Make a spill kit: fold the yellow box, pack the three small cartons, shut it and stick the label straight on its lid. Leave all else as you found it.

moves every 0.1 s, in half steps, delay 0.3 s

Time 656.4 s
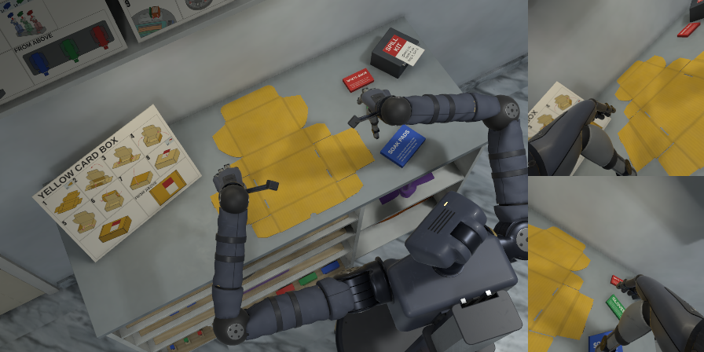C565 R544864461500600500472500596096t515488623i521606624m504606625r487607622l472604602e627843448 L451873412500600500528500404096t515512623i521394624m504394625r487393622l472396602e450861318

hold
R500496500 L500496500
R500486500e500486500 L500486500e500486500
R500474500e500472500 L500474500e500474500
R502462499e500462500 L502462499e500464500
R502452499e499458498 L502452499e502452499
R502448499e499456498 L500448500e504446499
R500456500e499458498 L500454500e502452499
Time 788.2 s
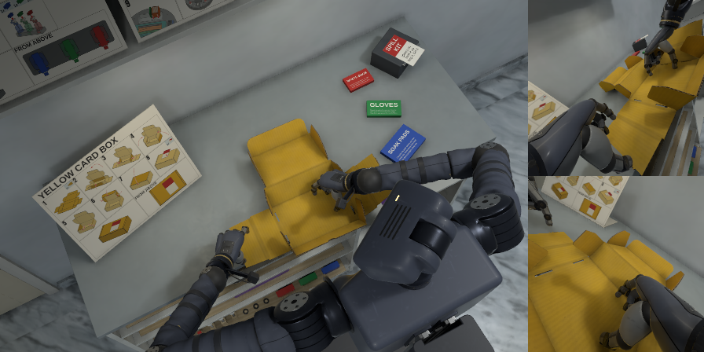C565 R512916421483597481426500567046t515503624i515586626m506544573r490540565l479540558e618852419 L452906383518595524484527405047t515496624i515411625m506457574r490460566l479461559e417820290

L501506480525518503500
L501506480527520503500
L500506483520516503500
hold
L499502503
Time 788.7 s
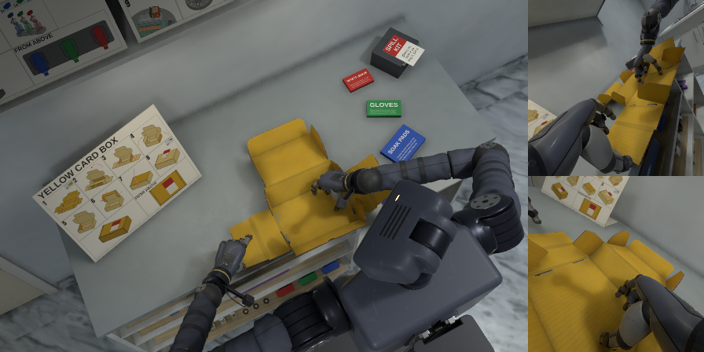C565 R512916421483597481426500567046t515503624i515586626m506544573r490540565l479540558e618852419 L453907378520589540469545416047t515496624i515411625m506457574r490460566l479461559e424828278

L499502503500500500500
L499502503
R504522499
L496520506500502500500
L494552511500506500500
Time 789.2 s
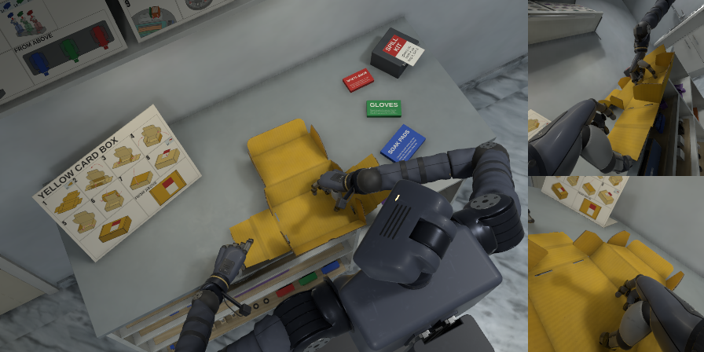C565 R512916421483597481426500567046t515503624i515586626m506544573r490540565l479540558e618852419 L453907376521586546463550422047t515496624i515411625m506457574r490460566l479461559e426831275

L505556518499506498500
L523530521
L527496515
L514466510
L507440508500502500500
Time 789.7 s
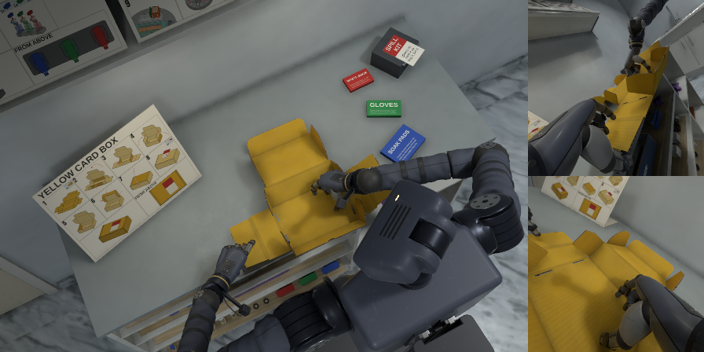C565 R512916421483597482426500567046t515503624i515585626m506544573r490540565l479540558e617852419 L454916379523586545461551423047t515496624i515411625m506457574r490460566l479461559e428837278

L511424513500506500500
L520422520496510501500t501497500
L531428525493516505500e469450527
L538436526489518506500e472456534
L544448526488518507500e475464542
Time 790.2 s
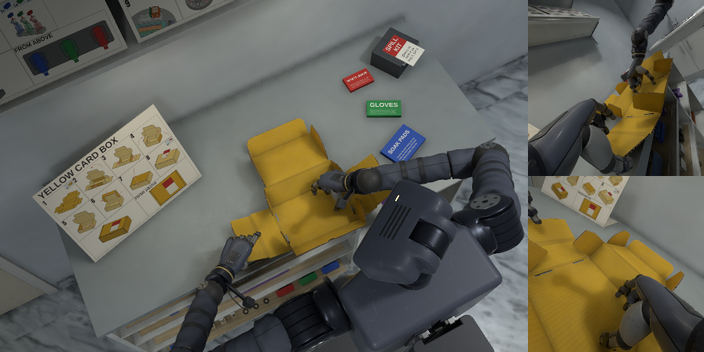C565 R512916421483597482426500567046t515503624i515586626m506544573r490540565l479540558e617852419 L459903381524587544459550424049t515497624i515411625m506457574r490460566l479461559e424831279

L548456525488518507500t500498501e480474548
L552462525488518507500e481480552
L562466528486518509500e484488564
L570472531487520511500
L574482532485520512500t501498500
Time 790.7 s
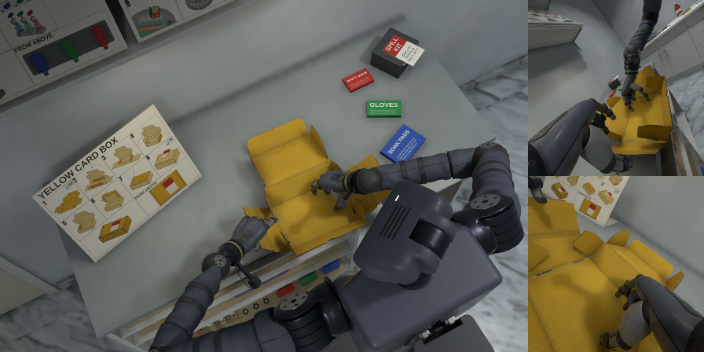C565 R512916421483597482426500567046t515503624i515586626m506544573r490540565l479540558e618852419 L471888387525592531443540428048t515496624i515411625m506457574r490460566l479461559e417820288

L575490534486518514500
L567498530491516510500
L554502524494514507500
L508500505500502500500
L455492487506488493500
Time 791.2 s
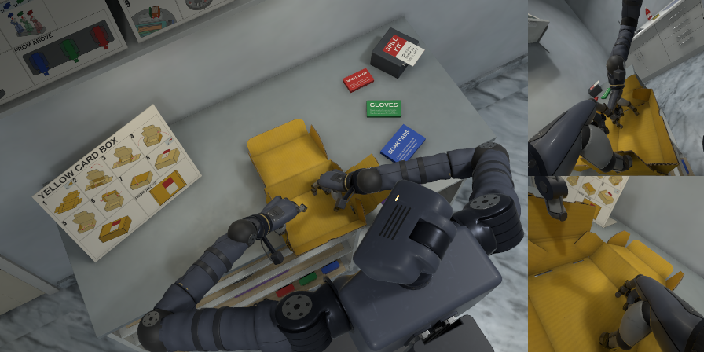C565 R512916421483597482426500567046t515503624i515586626m506544573r490540565l479540558e618852419 L490882394518597516427524436047t515496625i515411625m506457574r490460566l479461559e415821309

L424488473509482490500t500498499
L418488471510482488500
L422490474508482488500
L425488477509484490500t500501500
L449468485507490495500
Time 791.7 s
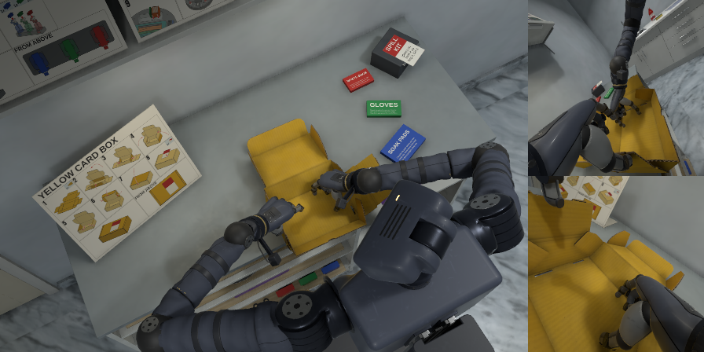C565 R512916421483597482426500567046t515503624i515586626m506544573r490540565l479540558e618852419 L484880391520596520431529433046t515494624i515411625m506457574r490460566l479461559e415821306

L479446495
L499454503
hold
Lt500501500
hold
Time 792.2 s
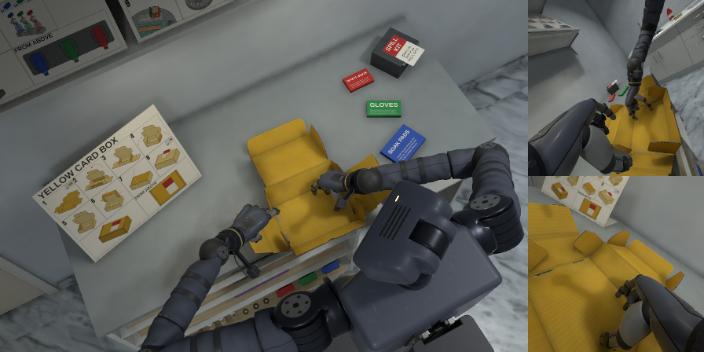C565 R512916421483597482426500567046t515503624i515586626m506544573r490540565l479540558e618852419 L471871387523593528440536429047t515495624i515411625m506457574r490460566l479461559e415812289

R504520499 L497502503497502499500t500496500i500504500
R504488499 L498506518494508507500t500487500i500512500
R504448499499500498500 L498512535490516514500t500487500i500513500e491512555
R501410502i500502500m500500501r500500501l500499501 L501516542487522518500t500488500i500512500
R502400499502500499500e508460527 L502516544486522520500t500491500i500512500
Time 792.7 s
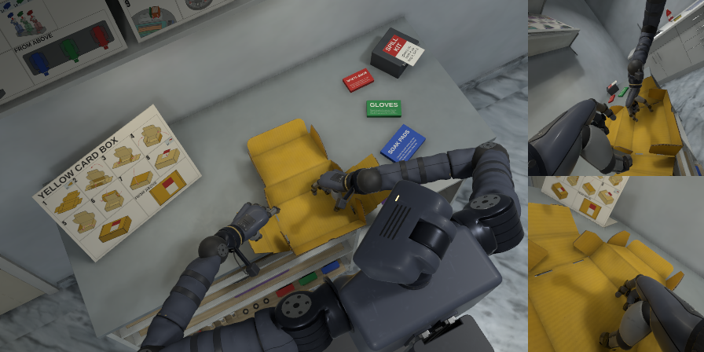C565 R512916421484597481426500567046t515504624i515587626m506544573r490540565l479540558e618852419 L472870387523594526438535429044t515494624i515413625m506457574r490460566l479461559e415811289

R503416486508508499500t500499500e496478519 L503516542487522522500t500492500i500505500
R503434473514520497500 L500514540487522522500t500493500i500505500
R500454466516526498500 L500516540486522520500t500498500i500503500
R500468466518528497500 L500516540488522519500t500498500
R502478465518530497500 L500518540488522519500t500496499i500505499
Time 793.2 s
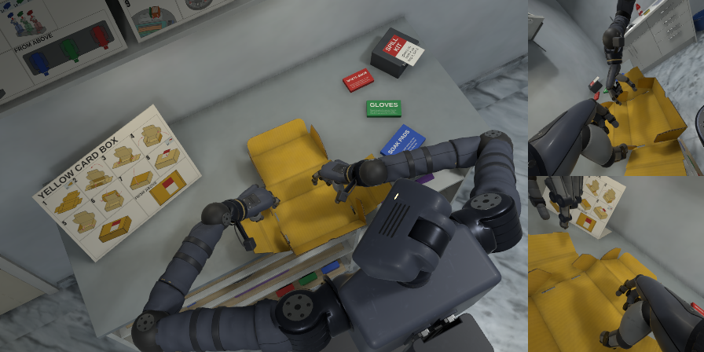C565 R513894419484598486429498570047t515504624i515589626m506543574r491540566l479539559e619845423 L471875398510599511421515441018t515476624i515430625m506457574r490460566l479461559e414816308

R499478464518532497500 L503518542487522522500t499500500i500501500
R498480462520530497500 L503518542487522522500t500498499i500504499
R499480464520528497500 L502520540488522519500t500501501i500499501
R500486477512520498500 L501540532490516514500t500497500i500503500
R500494489 L502564521494510511500t500501501i499498501
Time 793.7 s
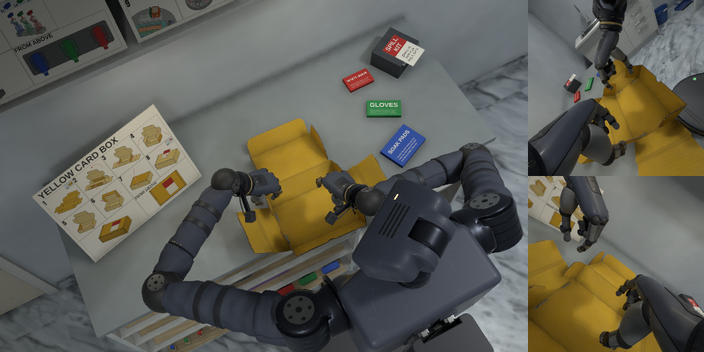C565 R513886411484599507451486586047t515504624i515589626m506543574r491540566l479539559e608854419 L471880409491600499409492458013t515473624i516434625m506457574r490460566l479461559e417818330

R501502497502502499500 L501554508497506508500i499499500
L501522504
R499500498
hold
hold
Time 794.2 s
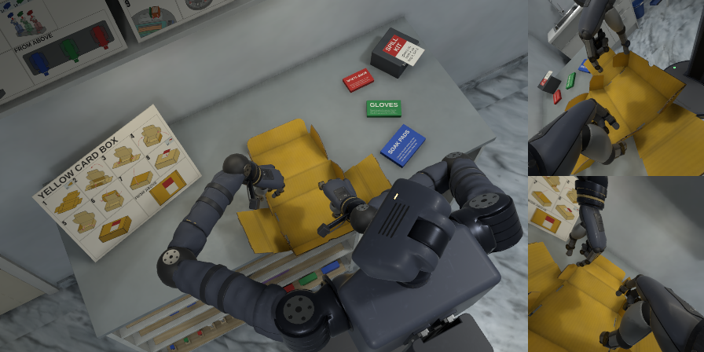C565 R513883407487598516461479590047t515504624i515589626m506543574r491540566l479539559e598860416 L471891415480598493407479470013t515473624i515434626m506457574r490460566l479461559e423821344

hold
hold
R502500499 L501498497
hold
hold
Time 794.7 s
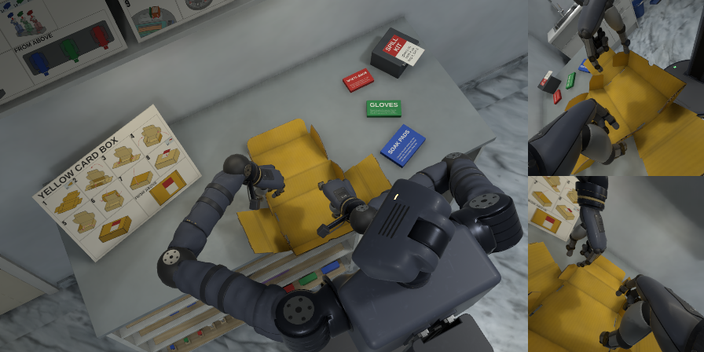C565 R513883407487598517461480590047t515504624i515589626m506543574r491540566l479539559e598860416 L470891415480598494407479470013t515473625i515434626m506457574r490460566l479461559e423821345

R502500499
hold
Ri500501499
Rt500492500i501510497m500503509r499500503l500500501
Rt499479496i503525492m498520531r499504520l501498509
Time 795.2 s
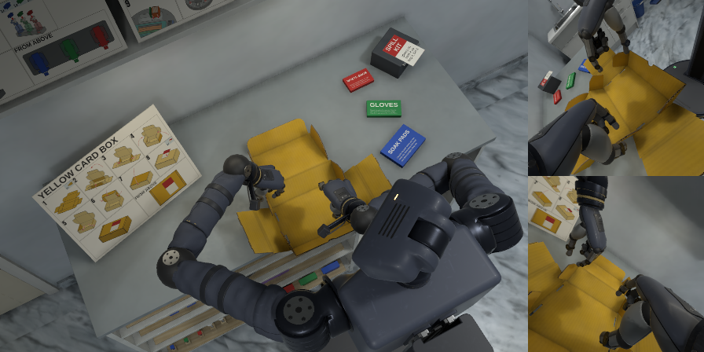C565 R514883407487598517461479590047t515504624i515589626m506543574r491540566l479539559e598860416 L471891415480598494407479470013t515473625i515434626m506457574r490460566l479461559e423821344

Rt499470490i505533486m497557540r496535545l498514537
Rt499470485i505529485m498579523r495575540l493554543
Rt500480486i503517489r497579517l490583515
Rr501555493l492568490
Rt501496495m501512494r502522491l498531482
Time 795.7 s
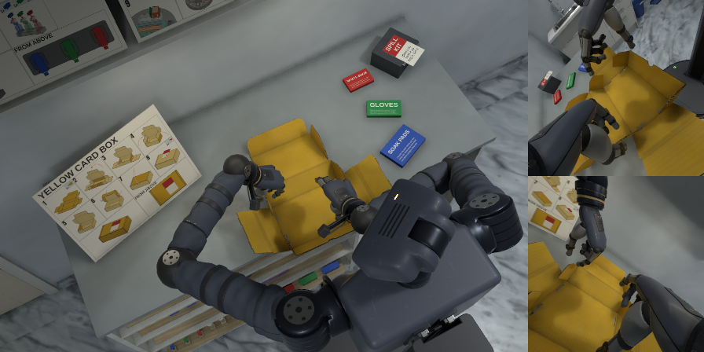C565 R514883407487598516461480590096t514479619i519618615m503580614r487557604l478542586e599860416 L471891415480598494407479470013t515473625i515434626m506457574r490460566l479461559e423821344

Rr502510494l500509491
Rm500503498r501504497l501504495 L500508500
Rm500501500 L499532498500504500500
Rl499504496 L497550497
L497552497
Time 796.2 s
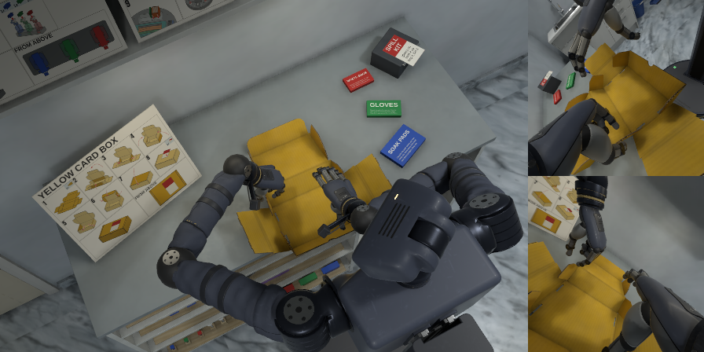C565 R514883407487598517461479590096t515464607i521630607m504630608r488630605l470621589e599860416 L471891415480598494407479470013t515473625i515434626m506457574r490460566l479461559e423821344

L500538500502502499500
L502520499
L500504500500500500500
hold
hold
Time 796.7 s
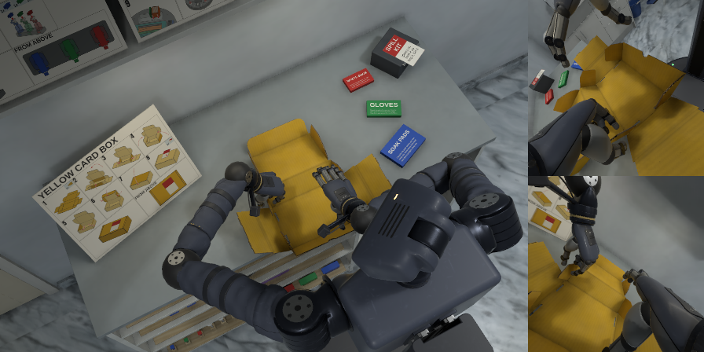C565 R514883407487598517461480590096t515464606i521630607m504631608r488631604l469625583e598860416 L470902414480598494406480472013t515473625i515434626m506457574r490460566l479461559e425826345

Lt500494500i501506500
L500500500
Lt500494500i501506500
Lt500495500i500506500
Lt500495500i500506500
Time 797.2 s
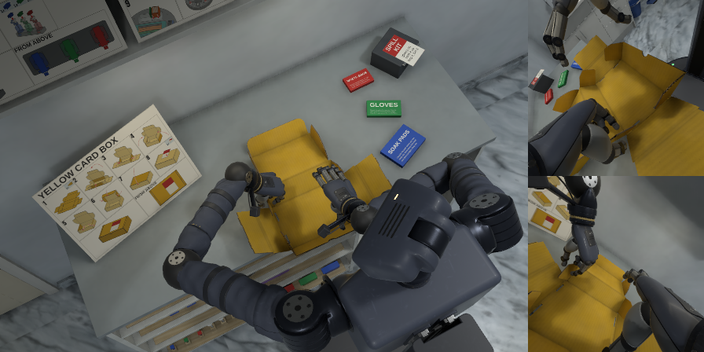C565 R514883407487598516461479590096t515464606i521630607m504631608r488631604l469625583e599860416 L470902414480598494406479472009t515470625i516436626m506457574r490460566l479461559e425827345

Lt500495500i500506500
Lt500495500i501506500
Lt500495500
Lt500495498i501506498
Lt501485494i502516494m500500498r500499498l500500498
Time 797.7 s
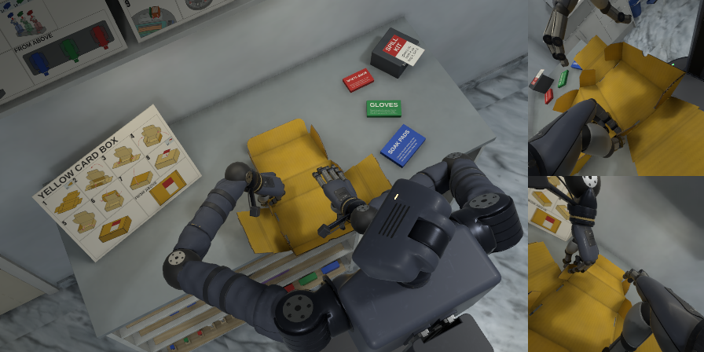C565 R514883407487598516461479590096t515464606i521630607m504631608r488631604l469625583e599860416 L470902414480598494406479472000t515463625i516445626m506457574r490460566l479461559e425827345

Lt503476489i505525488m500500497r500500497
Lt504472486i506528485m500500497l501500497
Lt503472487i506528485m500500497r500500497
Lm500500497r500500497l501499497
Lm500500497
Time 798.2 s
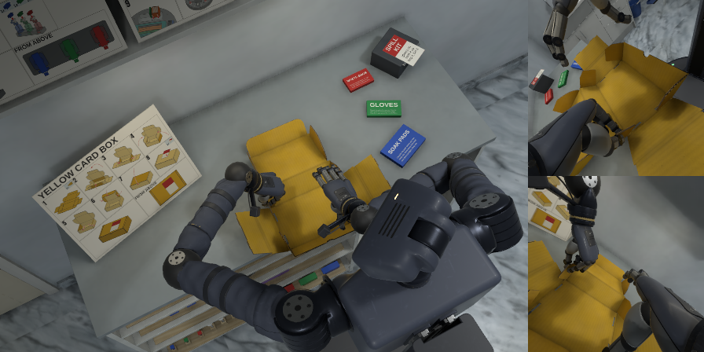C565 R514883407487598516461480590096t515464606i521630607m504631608r488631604l469625583e599860416 L470902414480598494406480472000t516461624i516448626m506457572r491460564l479461558e425827345

Lm500500497r499500497l500500498
Lm500500497l500500498
Lm501500497r500499497l500500498
hold
Lm500499497r500499498l500499499
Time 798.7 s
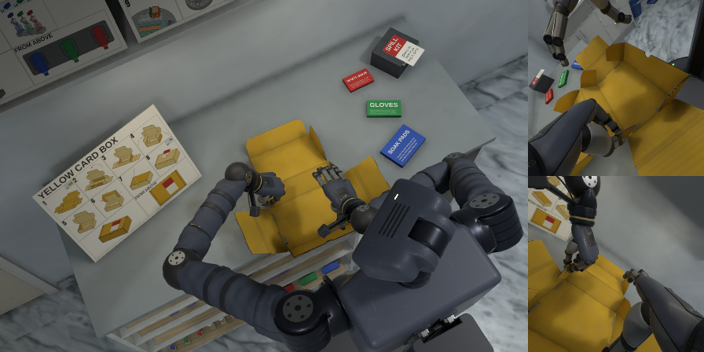C565 R514883407487598517461479590096t515464606i521630607m504631608r488631604l469625583e599860416 L470902414481598494406480472000t516461624i517449625m506456567r490460560l479460554e425827345

L503500497
L506504489e497494497
L511506483500498500500i506526486r500499499l500499499
L512508481
L511512479500498500500
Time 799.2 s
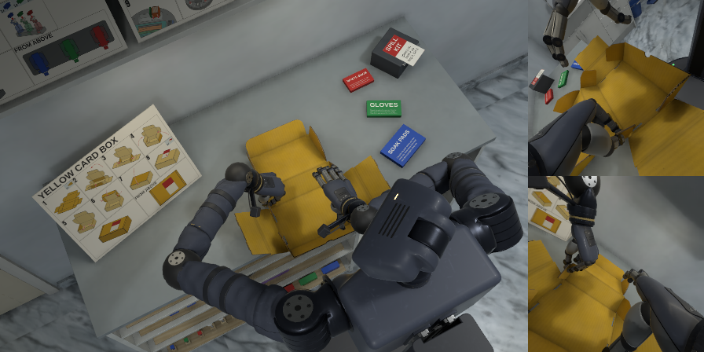C565 R514883407487598516461480590096t515464606i521630607m504631608r488631604l469625583e599860416 L471902414481598494406480472000t516461624i517449625m506455563r490459557l479459552e425827345

L511516479500496500500i505526486r499499499
L512518481498494501500
L510520481
L508520482497496499500
L509522484499494498500
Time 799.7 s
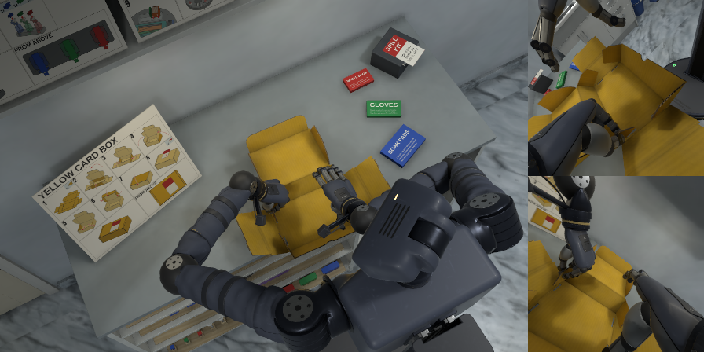C565 R514883407487598517461479590096t515464606i521630607m504631608r488631604l469625583e599859416 L474904409481598494407480469000t516461624i517449625m506455563r490458556l478458551e424827342

L508520488500494500500
L503514492
hold
hold
hold
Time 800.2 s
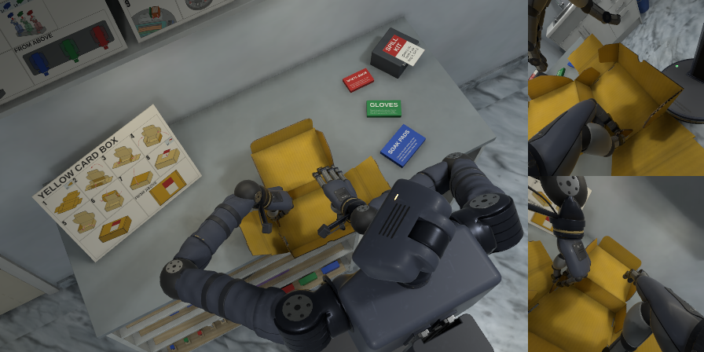C565 R514883407487598517461479590096t515464606i521630607m504631608r488631604l469625583e599860416 L476908405481598493409480465000t517461624i517449625m506455563r490457556l478458551e424828340

R501532480505500502500e503508490
R505564464510500503500e506522476
R505572468508500503500e511524472
R504566481505500502500e510518477
R502562493503500501500e511512483 L500504500
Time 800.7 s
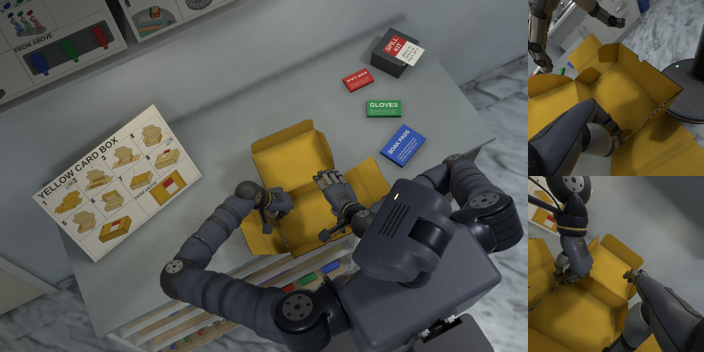C565 R514888404486597519461477589096t515464606i521630607m504631608r488631604l469625583e599860415 L476908405481598493409480464000t517461624i517449625m506455563r490457556l478458551e424828339

R498554501e508508488
R493536515e504502499
R488514526e500494506
R490498525e499492509
R493494520e499494509
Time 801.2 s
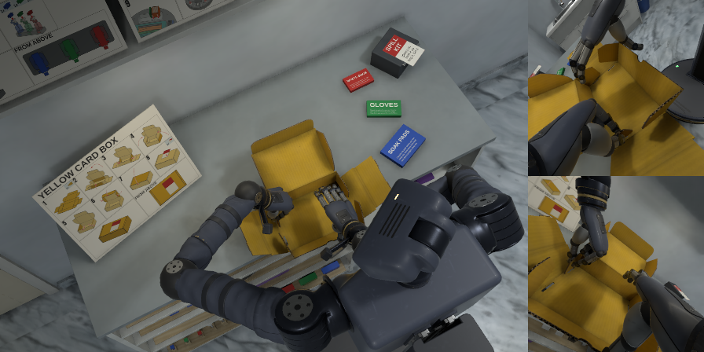C565 R514904401485596522461473588096t515464606i521630607m504631608r488631604l469625583e601865409 L476908405481598493409480464000t517461625i517449625m506455563r490457556l478458551e424829339

R492494518500502500500e497496508 Lt500471486i505525487r500499500
R492494518498502501500
R492496518
R492498518499500498500t502500501
R492498518499500498500
